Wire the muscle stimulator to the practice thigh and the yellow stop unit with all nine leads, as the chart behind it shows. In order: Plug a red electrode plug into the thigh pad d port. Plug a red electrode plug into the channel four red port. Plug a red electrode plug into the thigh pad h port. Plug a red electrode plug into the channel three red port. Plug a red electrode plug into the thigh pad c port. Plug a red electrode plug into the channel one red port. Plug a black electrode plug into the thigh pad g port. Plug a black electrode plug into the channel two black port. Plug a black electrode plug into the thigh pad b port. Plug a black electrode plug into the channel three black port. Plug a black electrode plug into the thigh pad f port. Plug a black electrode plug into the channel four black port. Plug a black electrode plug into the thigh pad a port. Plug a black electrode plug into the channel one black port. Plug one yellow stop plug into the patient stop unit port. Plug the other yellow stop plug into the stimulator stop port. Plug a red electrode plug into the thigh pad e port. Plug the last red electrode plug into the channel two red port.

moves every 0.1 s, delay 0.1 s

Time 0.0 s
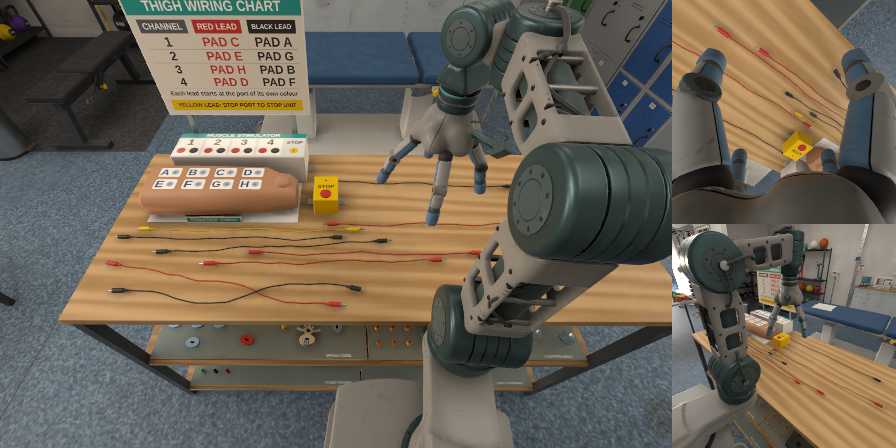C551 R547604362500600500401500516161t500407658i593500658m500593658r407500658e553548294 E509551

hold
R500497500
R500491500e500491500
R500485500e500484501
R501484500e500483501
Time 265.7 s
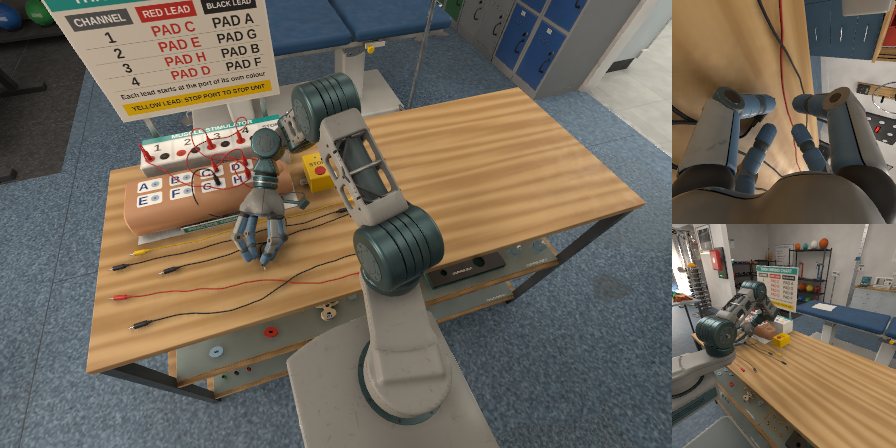C556 R455668340490561421424444466035t500473657i527500658m500527657r473500658e497584366 E482556

R499506500
R500506500
R500507500t500503501i495500500m500495500r504500500
R500509500t500502501
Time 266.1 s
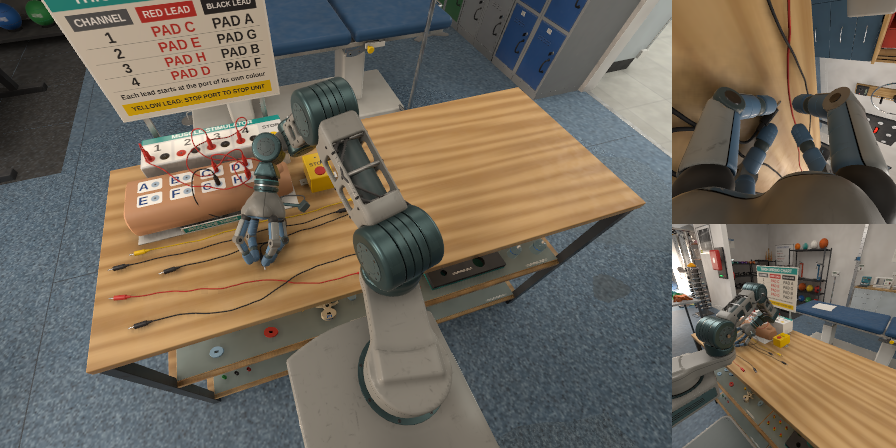C556 R455670341490560421425444466033t500475656i527500658m500527657r476500657e496586367 E482556

R499510499t500501502i495500500r502500502
Rt500494502i494500500m500495500r500500502
R498507499t500496502i498500499m500499500r496500502
Rt500498501i495500498m500495498r500500499
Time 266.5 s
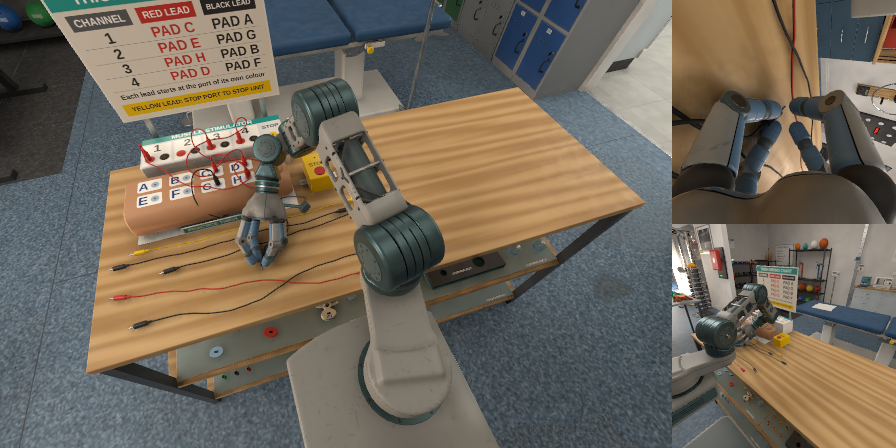C556 R455671341490561421425444466021t500482655i521500658m500522657r483500656e496586367 E482556

Rt500499501i496500497r500500499
hold
hold
R498502499t500499501i498500499m500497498r502500500
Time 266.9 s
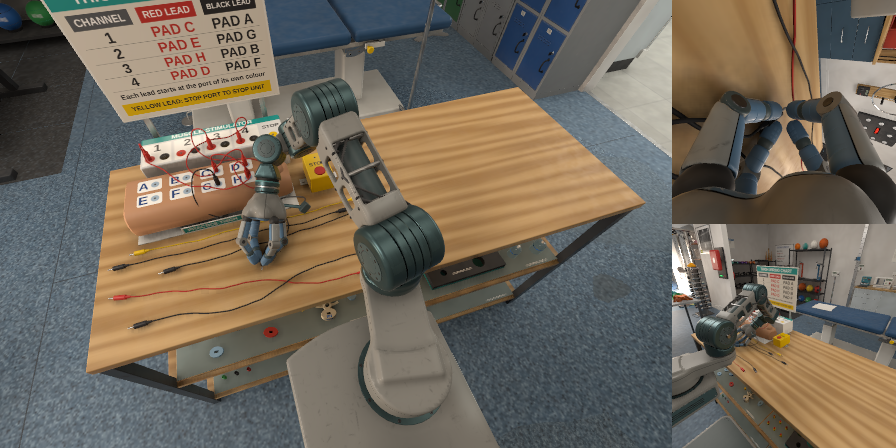C556 R455671341491561421425444466016t500483654i517500655m500518656r483500654e496587367 E482556

R498498499t500501499i494500497m500493496r506500498
R498494499t500502499i494500497
R499489499t500504499i494500498m500495498r508500497
R501485500t500502500i501500501m500501501r504500499
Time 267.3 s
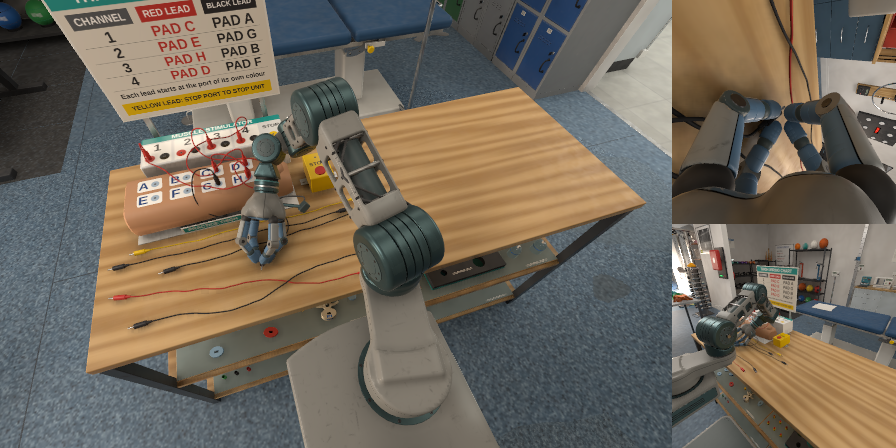C556 R455670340491561421424444466012t500482655i512500653m500513653r483500655e496585366 E482556

R501483500t500500501i505500503m500505503r500500501
R500489500
Ri502500501m500502501r502500499
R500500500t500502499i499500500
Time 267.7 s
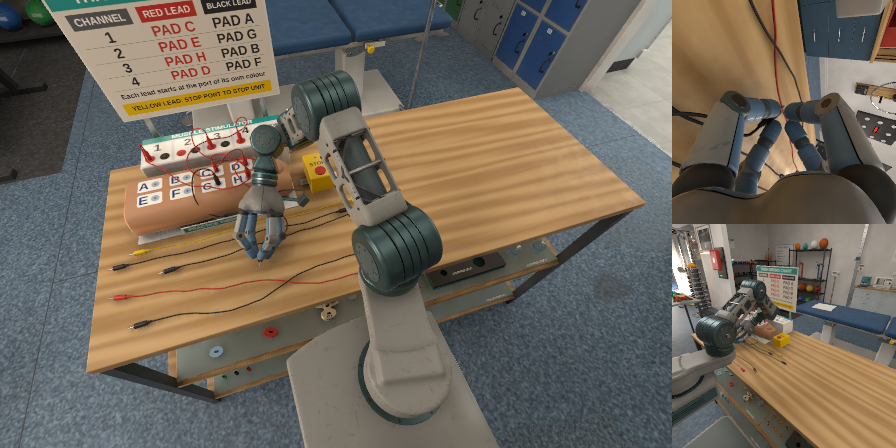C556 R455664340490561421424444466017t500480657i515500655m500516655r482500656e497582365 E482556

hold
R500497500i499500500
R500482500501501503500
R500465500503502506500
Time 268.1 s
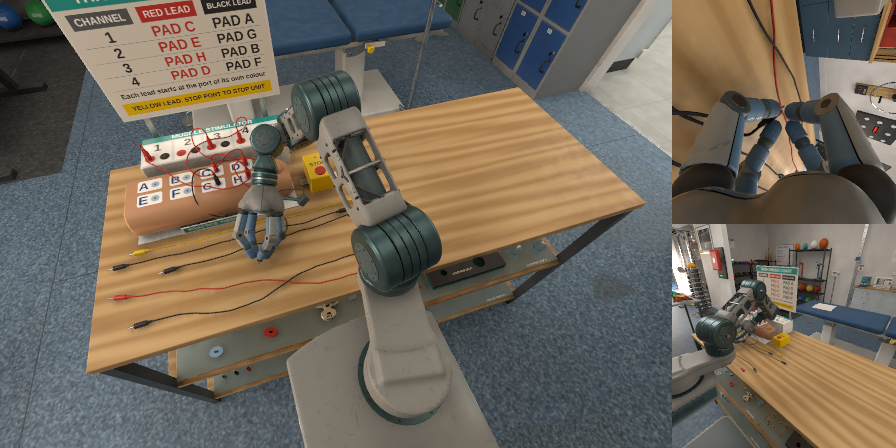C556 R455664340490560421424444466016t500481656i514500655m500516655r483500656e497582365 E482556

R498454504506502508500
R493452510508502509500t500502499m500499500r503500499
R487457518512502509500t500503499i498500499m500498499r504500498
R483464523515501508500t500504499i497500499m500496499r506500498
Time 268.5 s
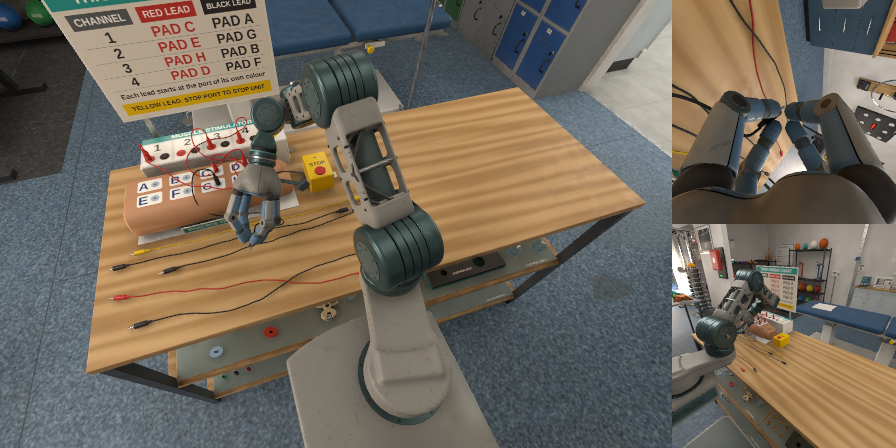C556 R453644344480567429430439462016t500481656i514500655m500515655r483500656e504567356 E482556

R481471525516501507500t500505498i496500498m500496498r507500497
R480478527517500506500t500506498i495500498m500495498r508500497
R479482528518500505500t500507497i494500497m500495498r509500496
R478484528518500505500
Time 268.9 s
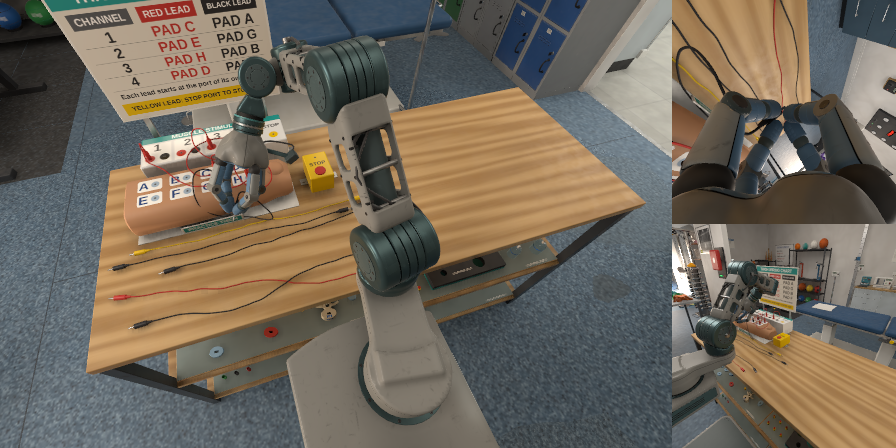C556 R444632355472580447436444448011t500482656i511500654m500512653r485500655e504561351 E482556

R478487528518500504500m500496498
R478489529519500504500m500496498e497489483
R478490530519500504500e498490482
R477491530520499503500e499492484
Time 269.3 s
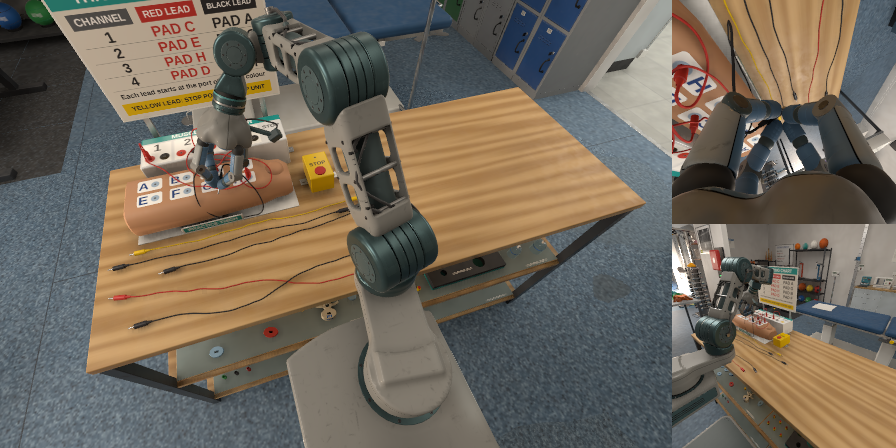C556 R436628367468589467439454435010t500482656i510500653m500511653r485500655e503559346 E482556

R477492530520499502500
R478493530520500502500
R477494529520500502500
R478495529520500502500
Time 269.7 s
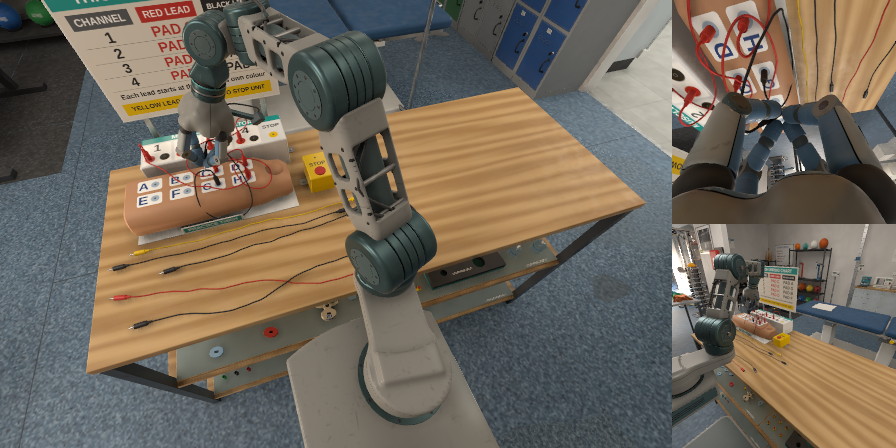C556 R426625380465593492442472424010t500482656i510500653m500511653r485500655e501557341 E482556

R478497530520500501500
R478498529520500500500
R477500528521500500500
R478502529521500499500
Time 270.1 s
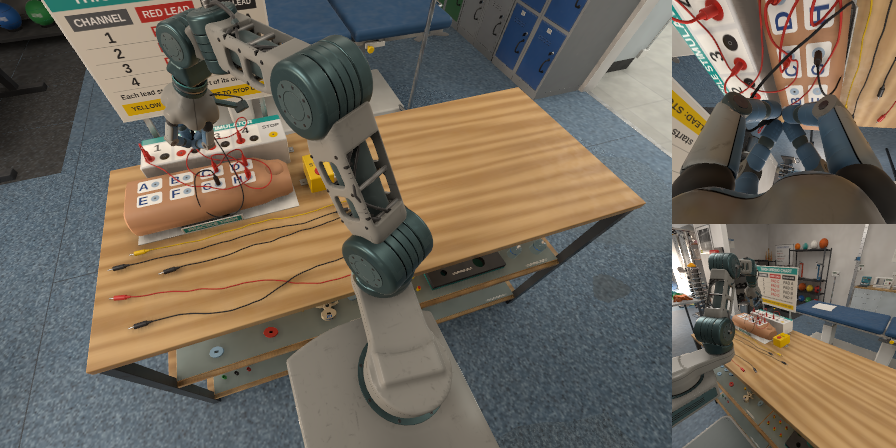C556 R416623395463591520443495418010t500482656i510500653m500511653r485500655e494557336 E482556

R479506528520500498500
R480511526520500497500
R484520520517500495500
R489527514514501493500
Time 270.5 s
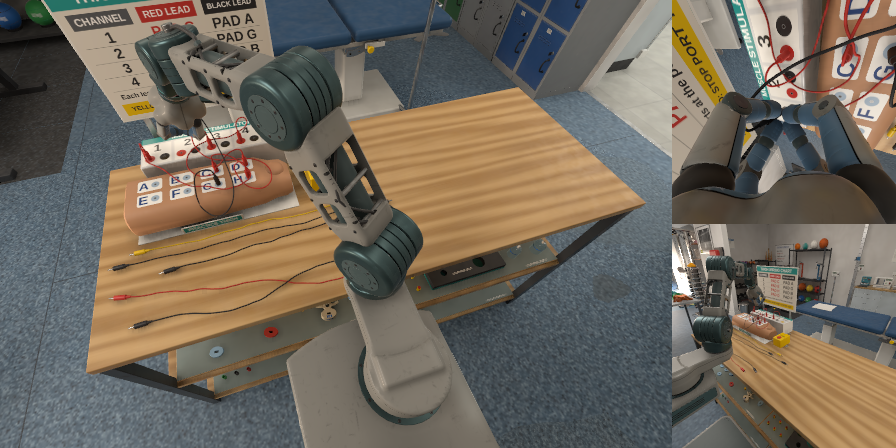C556 R408625406465584542444517419010t500482656i510500653m500511653r485500655e486559335 E482556

R494528508509501494500
R498523502505501495500
R502513500t500505498i498500499m500498499r507500497
Rt500503499i501500501m500502501r503500499
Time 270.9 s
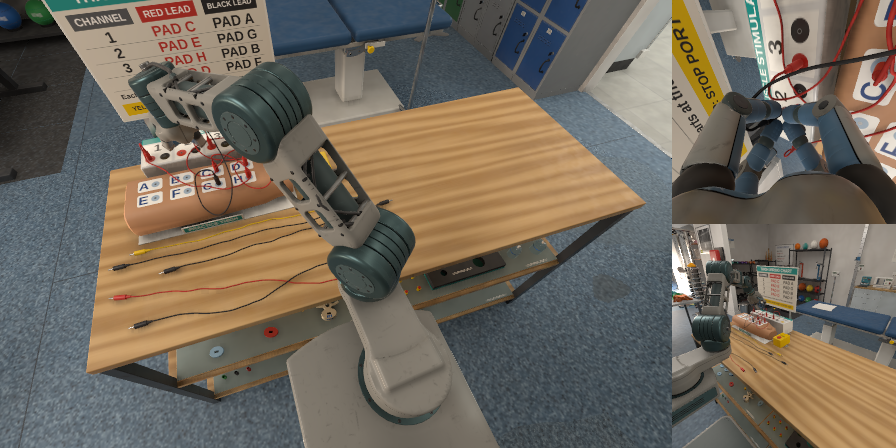C556 R405635410472580553445532423010t500482656i510500653m500511653r485500655e478563335 E482556

Rt500502500i503500502m500503502r502500500
Rt500502499i502500501m500502501
R500502499t500503499r503500499
R503506499503500498500i499500500m500499500
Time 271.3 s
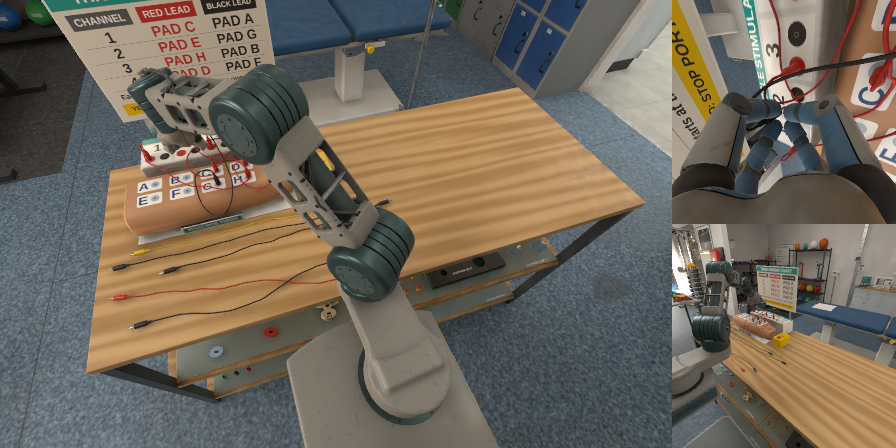C556 R405636410473580554445533423013t500482657i513500655m500514655r484500656e477564334 E482556

R506510499506500497500
R504514498
R502516499
R501515500
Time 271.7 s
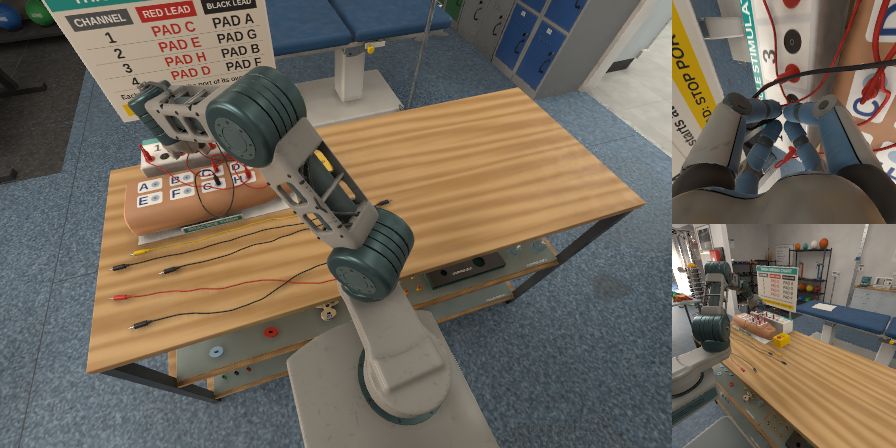C556 R406640410475578558446538425012t500482657i512500655m500513655r484500656e476564333 E482556

R499511501
R494506502
R489502505
R486500506
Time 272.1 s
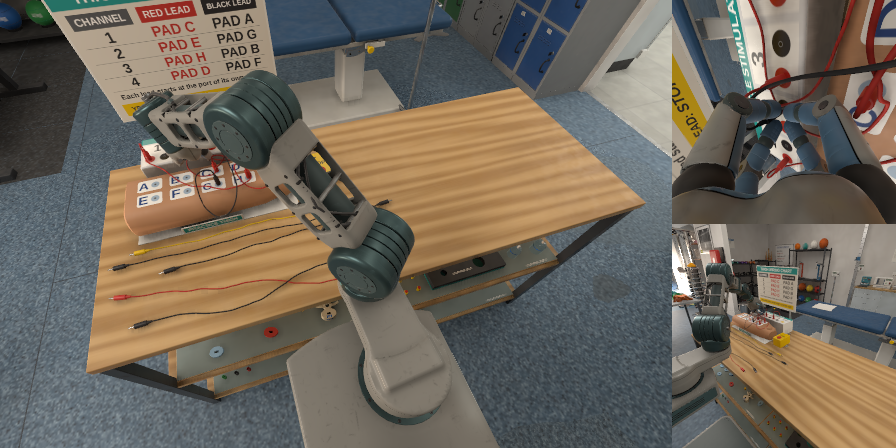C556 R405645410475578558446538425012t500482657i512500655m500513655r484500656e474566334 E482556

R486499505
R487499505
R489500504
R493500503
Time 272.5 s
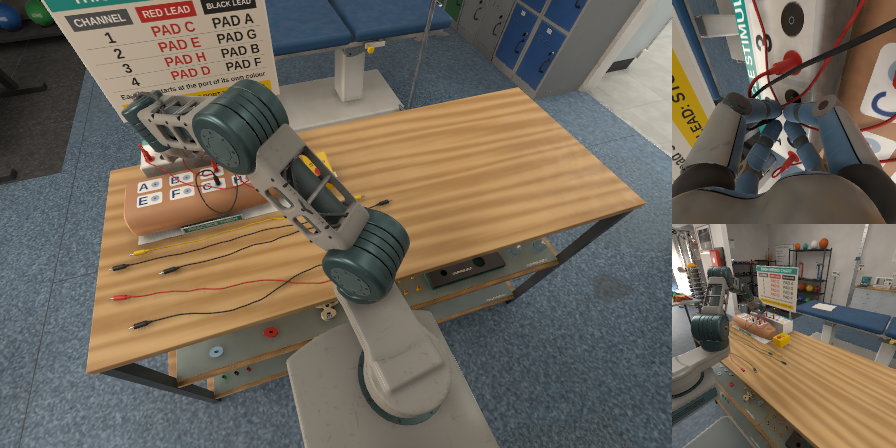C556 R399645413475578557446538425012t500482657i512500655m500513655r484500656e469570336 E482556

R499500500
R508499497
R515498494
R517493494
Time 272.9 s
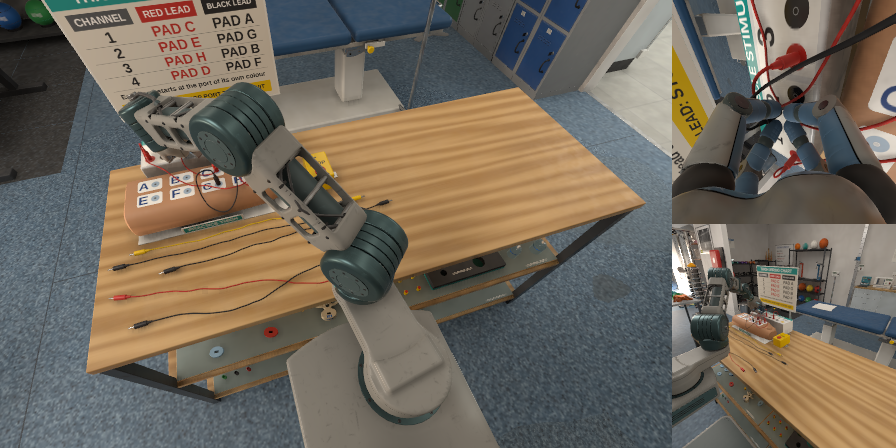C556 R399645413475578558446538425012t500482657i512500655m500513655r484500656e469570335 E482556

R514488495
R508482497
R503479499
R500486500
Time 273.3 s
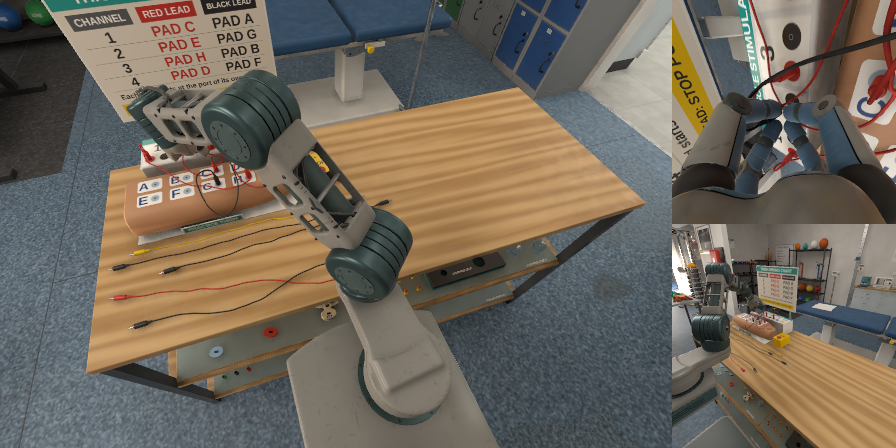C556 R405640410475578558446538425012t500482657i512500655m500513655r484500656e475565334 E482556

R500495500
hold
hold
R500506500501500499500
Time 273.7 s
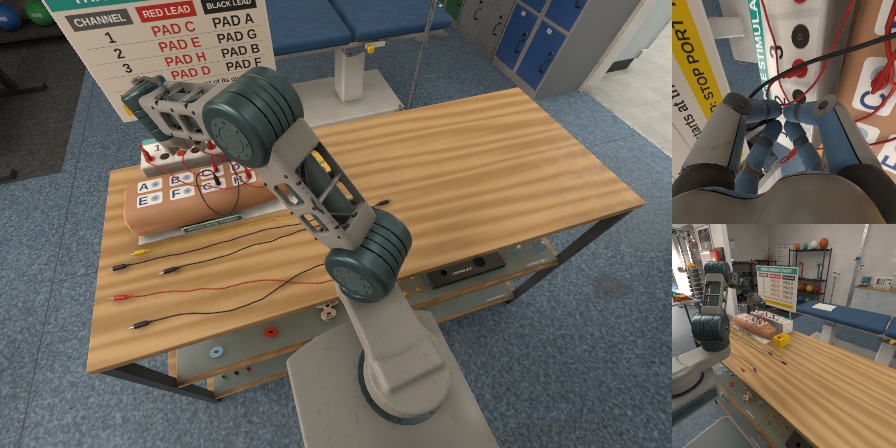C556 R405636410475578558446538425012t500482657i512500655m500513655r484500656e476564333 E482556

R501513499
R502516498
R503514499501500500500
R502511499
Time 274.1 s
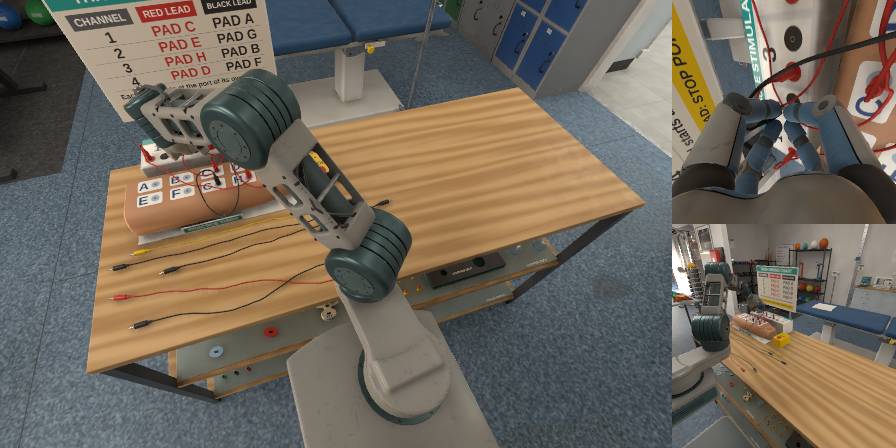C556 R405640410476578558446539425012t500482657i512500655m500513655r484500656e475565333 E482556

R500508499
R500504500
hold
hold
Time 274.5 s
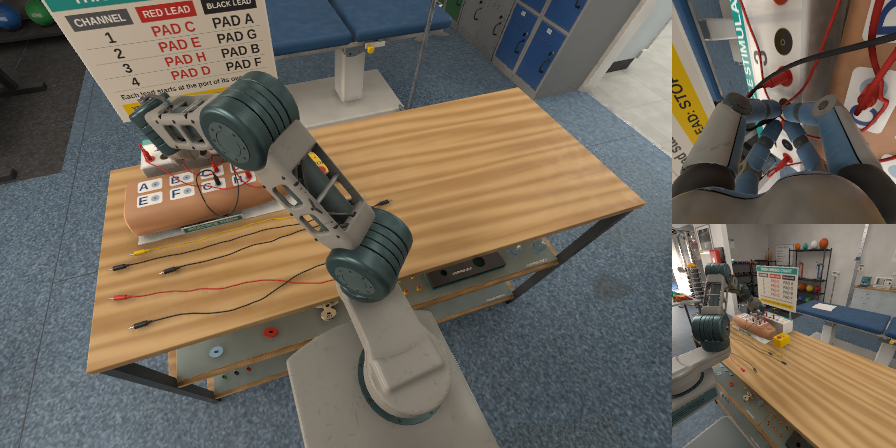C556 R406644410476577559446540426012t500482657i512500655m500513655r484500656e474565333 E482556

hold
R499500500t500504498i499500499m500499499r505500498
R498501500
R498502501
R498502501m500499500
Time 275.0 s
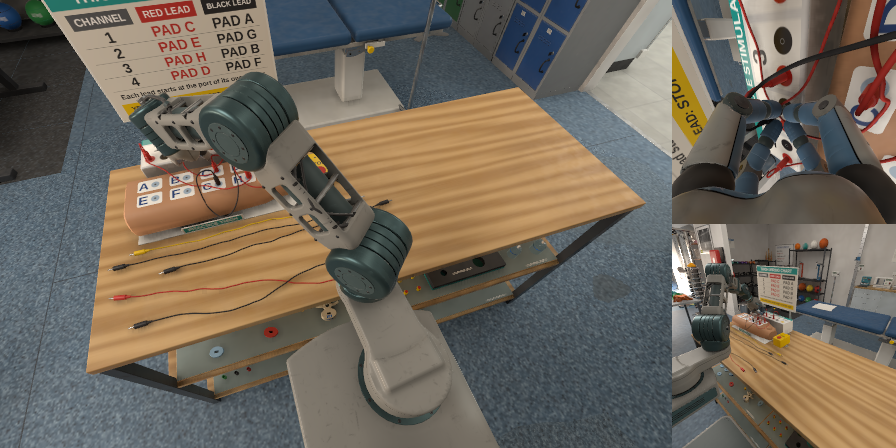C556 R405645410476577559446540426011t500483657i512500655m500513654r484500656e474566334 E482556

R499501501
R499501501
R499502501
hold
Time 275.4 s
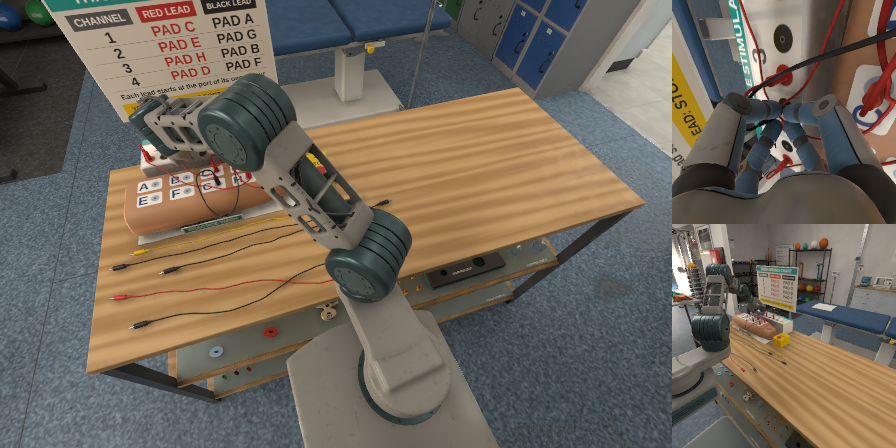C556 R405645410476577559446540426011t500483657i512500655m500513655r484500656e473566334 E482556

R500501500
hold
hold
R502501500
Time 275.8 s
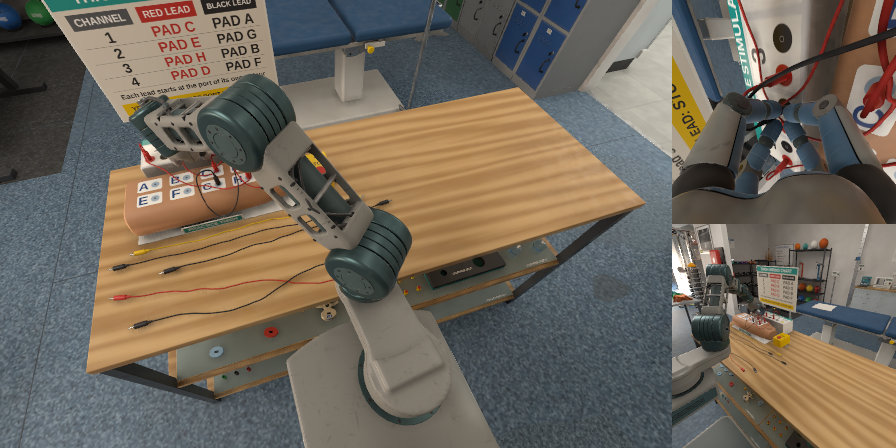C556 R404646410476577559446540426011t500483657i512500655m500513655r484500656e473567334 E482556

R504502501
hold
hold
R498502499
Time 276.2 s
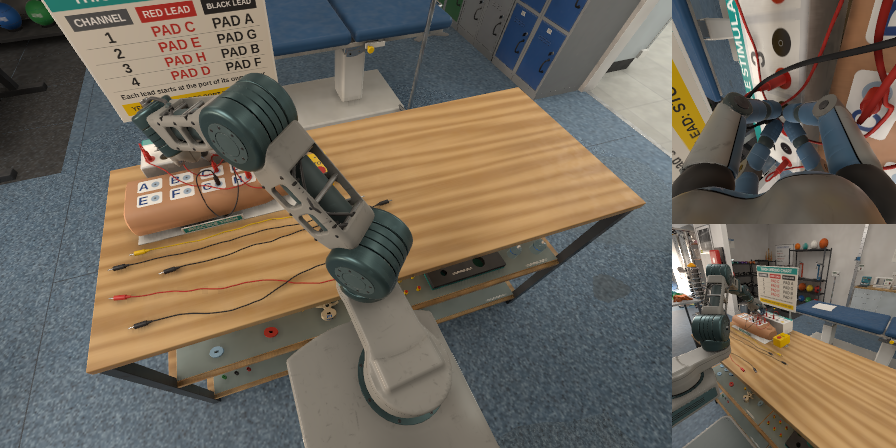C556 R405646411476577559446540426011t500483656i512500655m500513655r484500656e473566334 E482556

R496502499t500504499i497500499m500497499r506500497
Rt500505498i496500498m500496498r508500496
Rt500506497i494500497m500495497r509500495
R499501499t500507497i493500497m500494497r511500495
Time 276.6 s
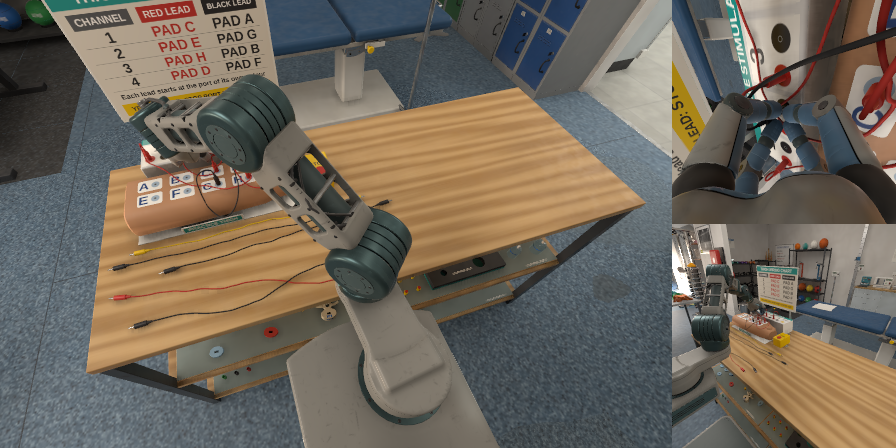C556 R404646410476577559446540426008t500485656i511500654m500511654r487500655e472567334 E482556

Rt500505498i495500498m500495498r507500497
Rt500503499i498500499m500498499r504500498
R500501499t500500499i502500500m500502500r500500499
R500501498t500494501i510500502m500509502r493500501
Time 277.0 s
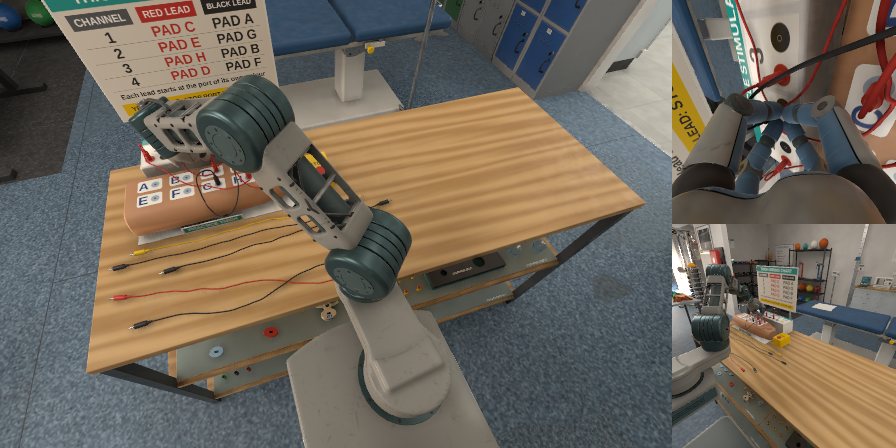C556 R404646410476577559446540426008t500485656i510500654m500512655r487500655e472567334 E482556

Rt500490502i514500503m500513503r488500503
R500499500t500491502
R501499500i511500503m500510502
Ri511500503m500508502r497500500
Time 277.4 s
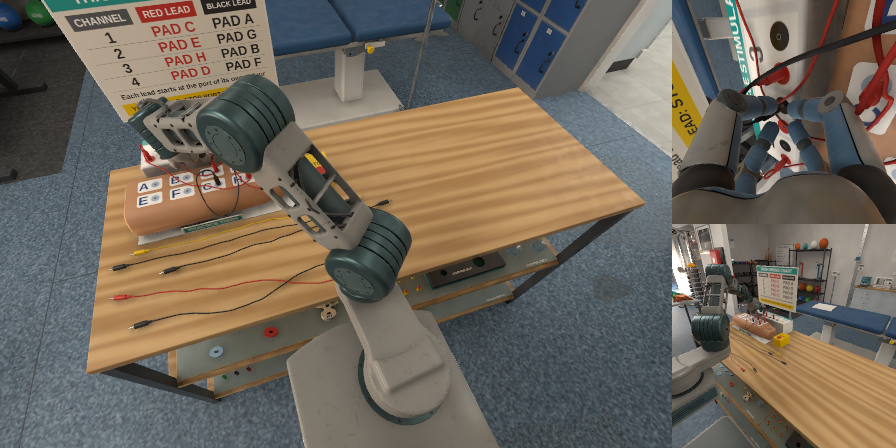C556 R404646410476577559446540426027t500475658i519500656m500521656r477500657e472567334 E482556

R500501502i510500503m500508502
R500501503i511500503r499500500
R500500505497500497500m500506502
R500499507494499494500i510500503
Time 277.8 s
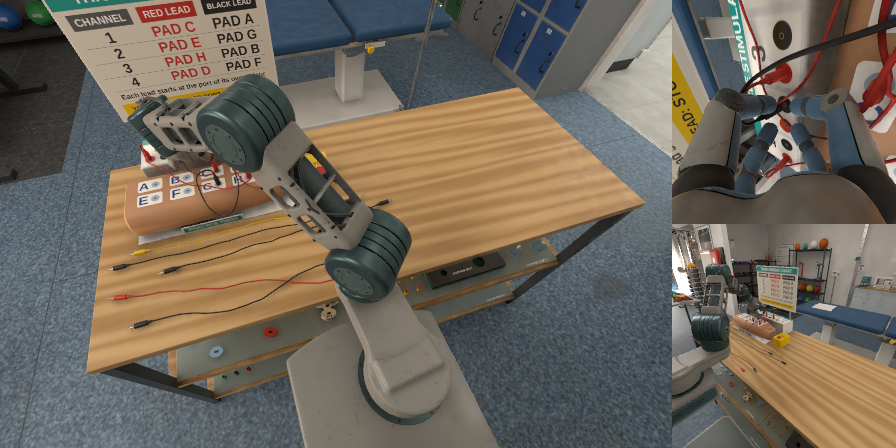C556 R404645411477578558447539425034t500474658i525500657m500527657r475500657e472567335 E482556

R500497508493500492500
R500496508494500493500
R499497505496500496500m500499500
Ri499500500m500497499
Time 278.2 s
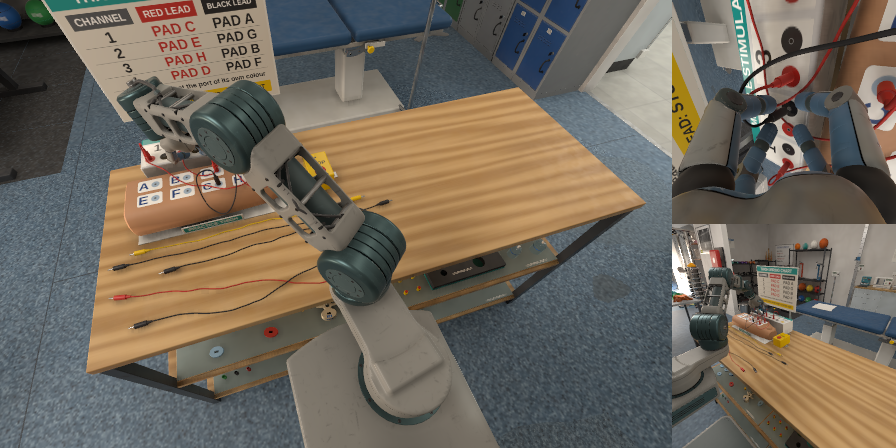C556 R404644413484585551451538421036t500474658i532500659m500530659r475500658e469570336 E482556

Ri495500499m500496499
Rt500500499i494500498
Ri495500499
R500499503
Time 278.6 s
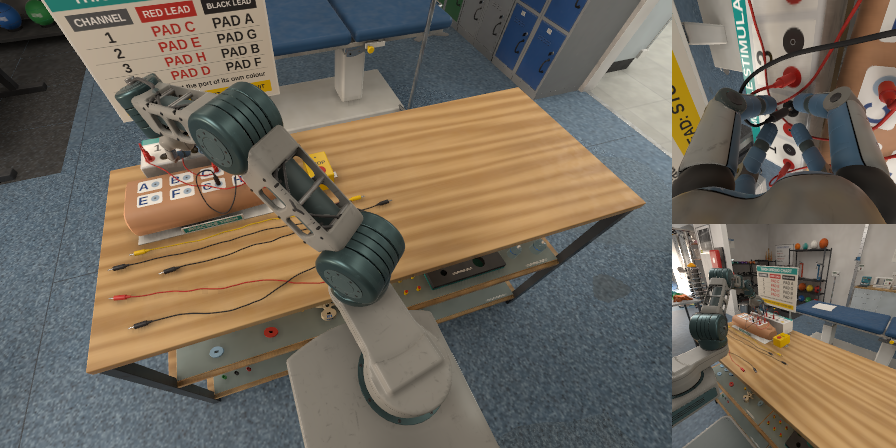C556 R404644413484585550451537421032t500475657i527500658m500526658r475500658e468571337 E482556

R500498504
R500499503
Rt500499501
hold
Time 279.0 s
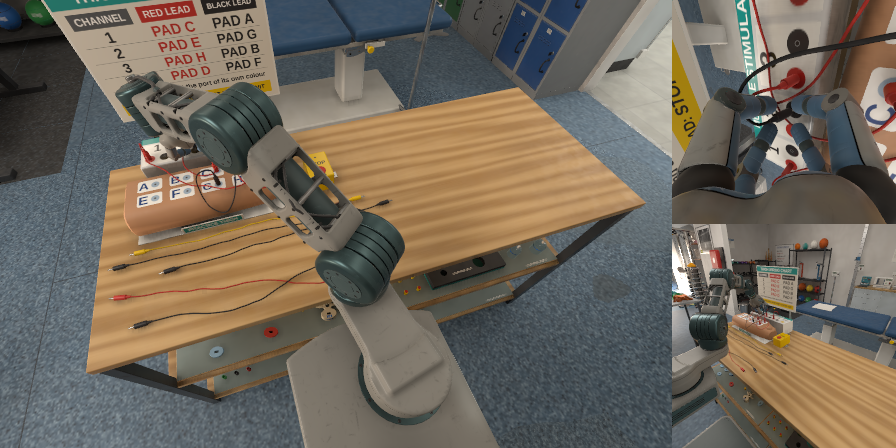C556 R404643414484585550451537421032t500474657i526500658m500526658r475500658e467571337 E482556

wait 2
Rt500511500i488500500m500488500r512500500
Rt500503499i495500498m500495498r505500498
Rt500509496i486500494m500486494r514500494
Rt500505500i495500500m500495500r505500500
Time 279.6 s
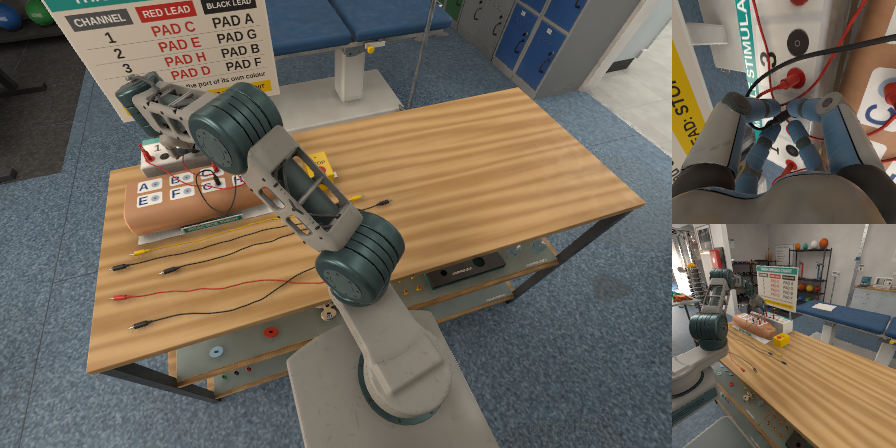C556 R404643414484585550451537421018t500481656i517500656m500518656r482500656e467571337 E482556

Rt500500502i499500502m500499502r497500502
Rt500496502i501500503m500501503r495500502
Rt500505498i496500498m500496498r506500497
Rt500513494i485500492m500485492r518500491
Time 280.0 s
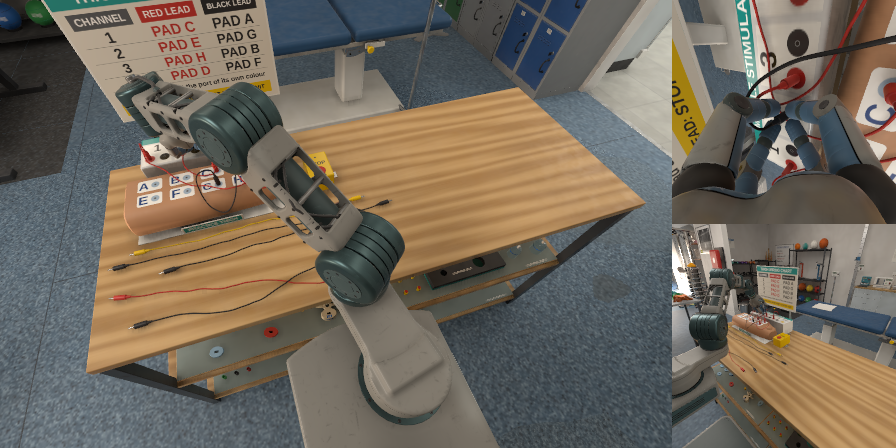C556 R404643414484585550451537421015t500481658i515500657m500515657r481500657e467571337 E482556

Rt500518490i477500485m500477485r527500485
R500500501t500512494i484500491m500484491r519500490
R500500501i486500492m500486492r518500491
hold
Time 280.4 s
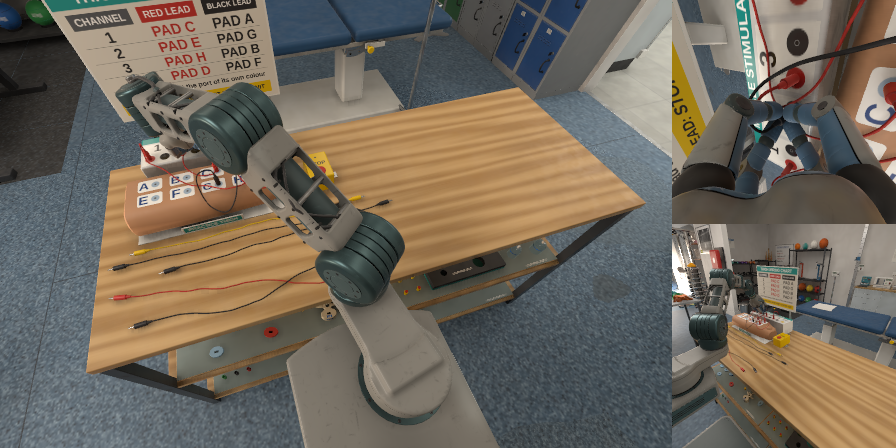C556 R404643414484585550451537421008t500485656i511500655m500512655r485500656e467572338 E482556

hold
R500501500
R500502500
hold
R500503500t500512494i485500491m500485491r519500489
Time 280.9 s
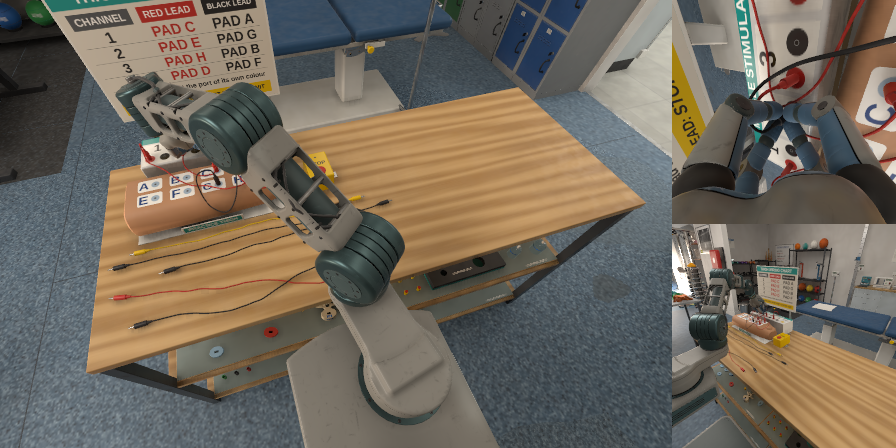C556 R404644414484585550451537421008t500485656i511500655m500512655r485500657e467572338 E482556

R500504499t500513492i482500489m500482489r522500487
R500506499t500515491i480500487m500480487r524500485
R500506499t500516491i479500486m500479486r525500484
R501506500r525500485
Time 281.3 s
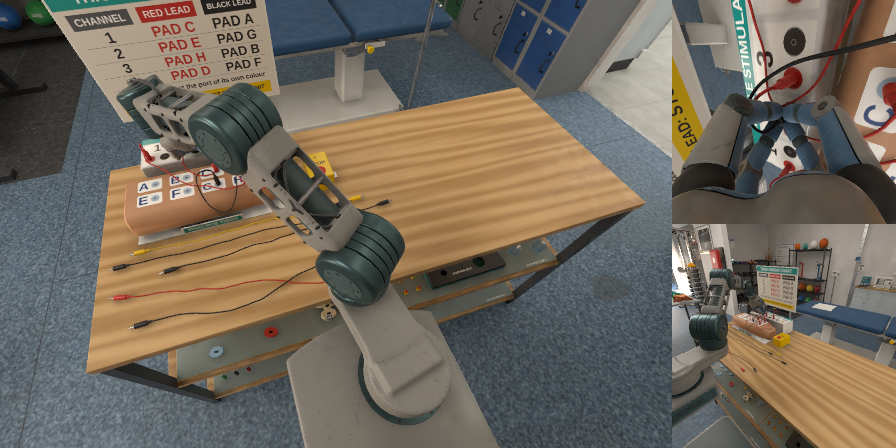C556 R404645414484585551451537422007t500485656i511500655m500511655r485500656e467572338 E482556

R501507500
R500508500
R500509500
R500509500
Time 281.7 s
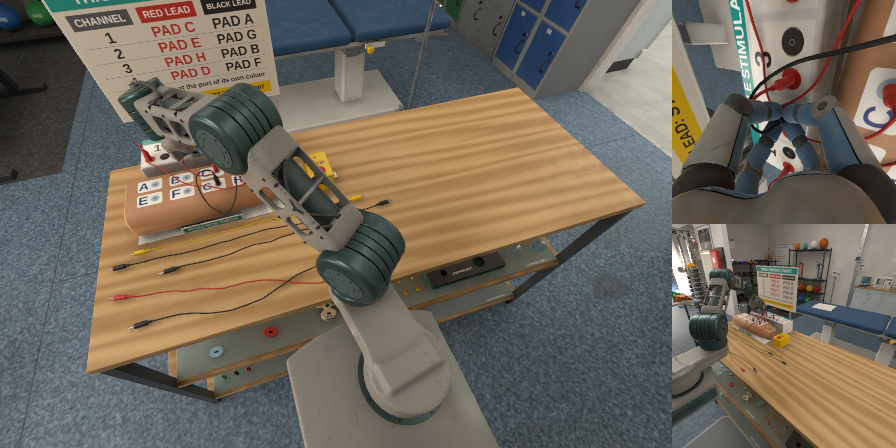C556 R404646414484585551450538422007t500485656i511500655m500511655r485500656e467572338 E482556

hold
R501506500
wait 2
R501503500
R501500500
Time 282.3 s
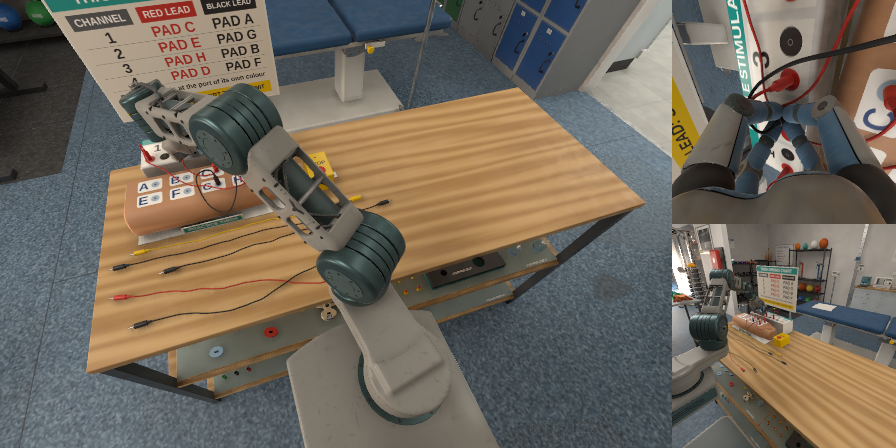C556 R404646414484585551451538422007t500485656i511500655m500511655r485500656e467572338 E482556

R501499500
R501498500
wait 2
Rt500513493i482500489m500482489r522500487
R500499500t500504497i495500496m500495496r510500494
Rt500493500i509500501m500509501r495500499
Rt500490501i514500502m500514502r490500501
